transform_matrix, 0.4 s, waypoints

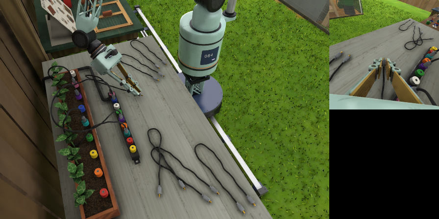R 354 -574 59, 58 46 -67, 64 -76 4, 13. Camera 1154 -759 930, -57 24 -79, 40 92 0
matrix: 0.497 0.644 0.581 0.354 0.455 -0.764 0.458 -0.574 0.739 0.037 -0.673 0.059; gripper: 0.013

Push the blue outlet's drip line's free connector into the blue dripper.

matrix: 0.552 0.794 0.254 0.372 0.748 -0.607 0.269 -0.616 0.368 0.042 -0.929 0.155; gripper: 0.000
